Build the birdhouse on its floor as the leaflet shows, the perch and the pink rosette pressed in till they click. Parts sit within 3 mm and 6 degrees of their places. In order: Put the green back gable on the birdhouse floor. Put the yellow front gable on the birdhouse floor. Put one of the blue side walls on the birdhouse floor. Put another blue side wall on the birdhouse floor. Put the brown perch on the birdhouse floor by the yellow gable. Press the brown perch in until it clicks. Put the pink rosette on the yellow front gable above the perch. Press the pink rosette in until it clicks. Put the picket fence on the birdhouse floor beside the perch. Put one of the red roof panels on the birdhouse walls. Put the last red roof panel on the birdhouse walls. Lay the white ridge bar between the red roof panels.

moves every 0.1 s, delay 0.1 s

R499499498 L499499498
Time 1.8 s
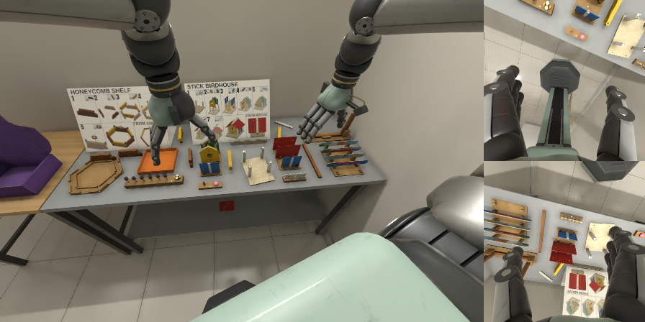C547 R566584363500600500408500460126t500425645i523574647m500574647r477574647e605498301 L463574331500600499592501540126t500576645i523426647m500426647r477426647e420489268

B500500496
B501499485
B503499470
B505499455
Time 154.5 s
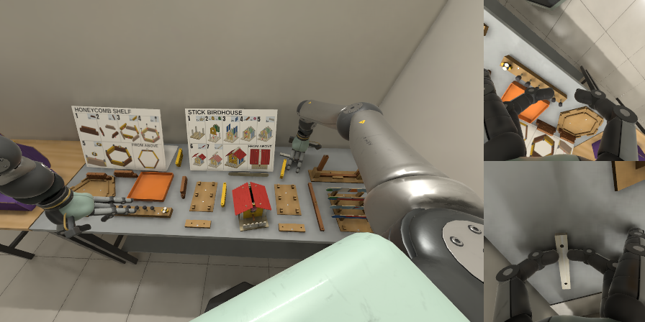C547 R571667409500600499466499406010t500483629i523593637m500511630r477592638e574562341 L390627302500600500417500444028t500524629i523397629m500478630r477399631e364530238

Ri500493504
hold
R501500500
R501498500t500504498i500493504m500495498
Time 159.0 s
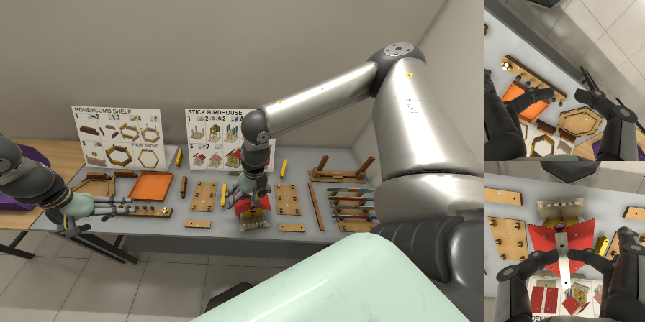C547 R508634329500600501401500484010t500484629i523583643m500511630r477586642e574531340 L390627302500600500417500444028t500524629i523397629m500478630r477399631e364530238

hold
hold
R501500500
R501500501
hold
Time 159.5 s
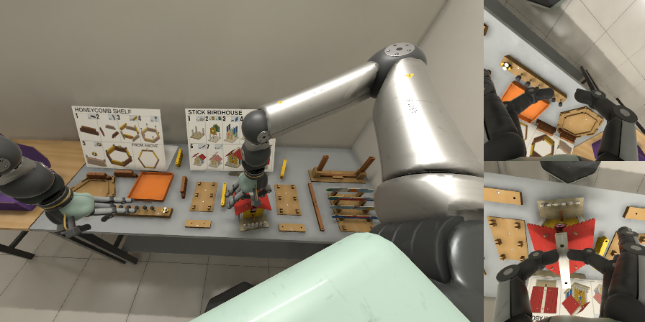C547 R508634329500600501401500483010t500484629i523583643m500511630r477586642e574531340 L390627302500600500417500444028t500524629i523397629m500478630r477399631e364530238

R501500499
R501500499
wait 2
R502501499
R503503499501501500500
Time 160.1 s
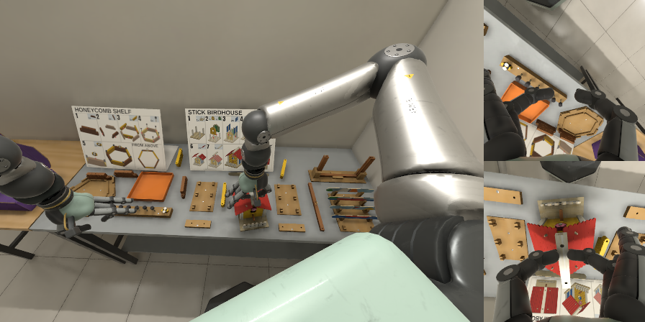C547 R509634329500600501401500483010t500484629i523583643m500511630r477586642e574531340 L390627302500600500417500444028t500524629i523397629m500478630r477399631e364530238

hold
hold
hold
R501501499
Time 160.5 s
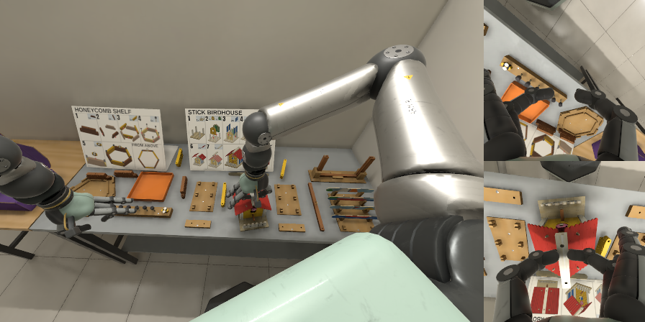C547 R509635329500600502401500484010t500484629i523583643m500511630r477586642e574532340 L390627302500600500417500444028t500524629i523397629m500478630r477399631e364530238

R502503499
R502505499
R501506500
R500506500
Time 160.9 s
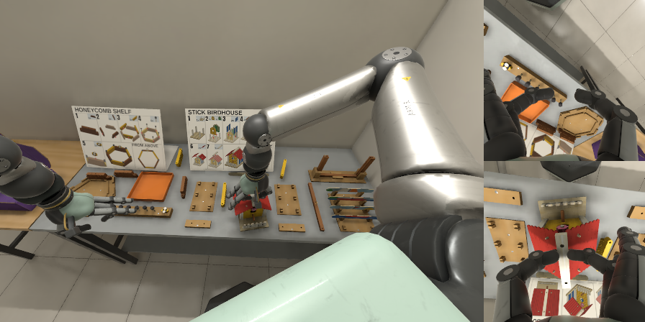C547 R509637329500600502401500484010t500484629i523583643m500511630r477586642e574533340 L390627302500600500417500444028t500524629i523397629m500478630r477399631e364530238

R500504499
R501502499
hold
Rt500503499
hold
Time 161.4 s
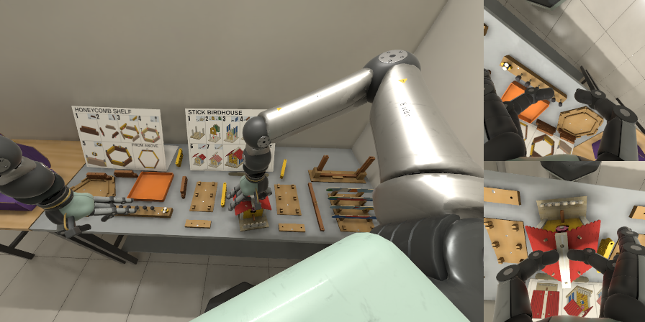C547 R509639330500600502401500484010t500484629i523583643m500511630r477586642e574534340 L390627302500600500417500444028t500524629i523397629m500478630r477399631e364530238

Rt500502499m500496498r500504497
Rt500501500m500498500r500501499
Rt500499500m500501500r500501500
hold
Rt500498500m500502500
Rt500498500
Rt500496500i500502499m500505500r500502499
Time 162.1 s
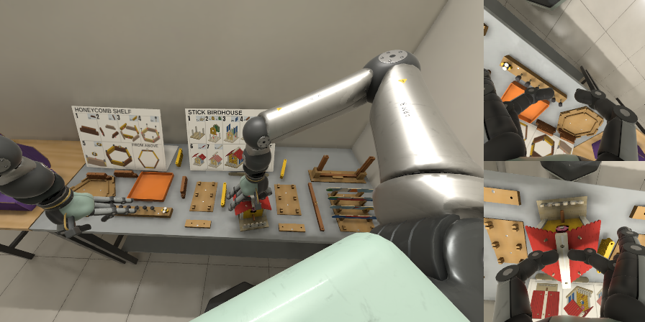C547 R509639330500600502401500484012t500482629i523583643m500513630r477587642e574534340 L390627302500600500417500444028t500524629i523397629m500478630r477399631e364530238

Rt500494500i500508495m500509500r500507496
Rt500491500i500512492m500511500r500509493
Rt500494500i500512492r500510493
Ri500512491r500507495
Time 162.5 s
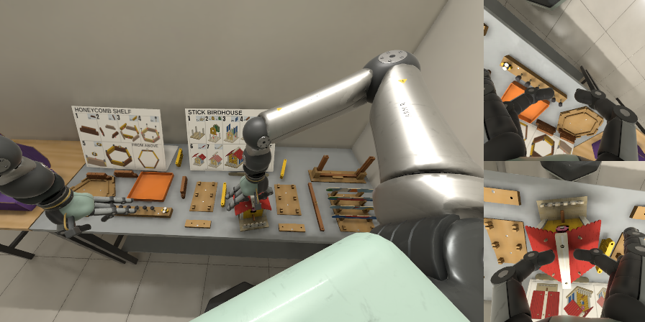C547 R509639330500600502401500484028t500476629i523592638m500522630r477592638e574534340 L390627302500600500417500444028t500524629i523397629m500478630r477399631e364530238

hold
Ri500505495r500504496
Rr500505495
Ri500502498r500505495
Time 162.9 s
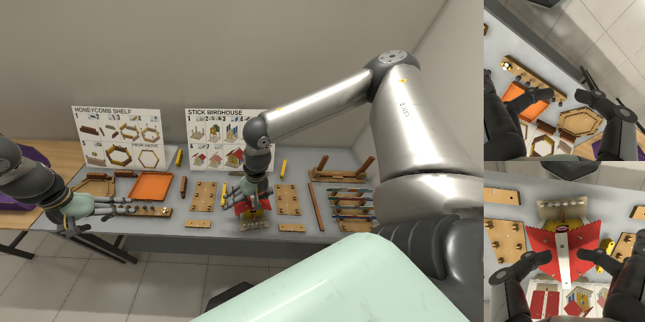C547 R509639330500600502401500484033t500474629i523601630m500525630r477598633e574534340 L390627302500600500417500444028t500524629i523397629m500478630r477399631e364530238

hold
hold
R500496499t500497500m500503500
R500491499t500493500m500507500
